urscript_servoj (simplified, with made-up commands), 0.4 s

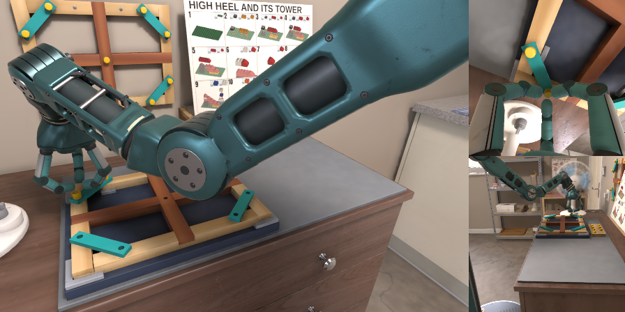R joints -15 41 71 -27 -83 -139, 632 95 70, 0 0 -100, -87 50 0, 16, tips 0 -17 135, 14 8 136, -14 8 136. Torso joints 710. Base. Camera 102 296 386, 55 -71 -44, -78 -62 3
servoj([-0.2591, 0.7227, 1.2470, -0.4729, -1.4428, -2.4288])
rq_move(227)
set_thumb([0.000, -0.017, 0.135])
set_index([0.014, 0.008, 0.136])
set_middle([-0.014, 0.008, 0.136])
set_torso([0.710])
set_base([0.000, 0.000, 0.0000])

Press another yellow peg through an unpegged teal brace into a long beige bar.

servoj([-0.0881, 0.7586, 1.2125, -0.4060, -1.3938, -2.5381])
rq_move(215)
set_thumb([0.000, -0.021, 0.136])
set_index([0.017, 0.009, 0.136])
set_middle([-0.017, 0.009, 0.136])
set_base([0.000, 0.000, -0.0006])
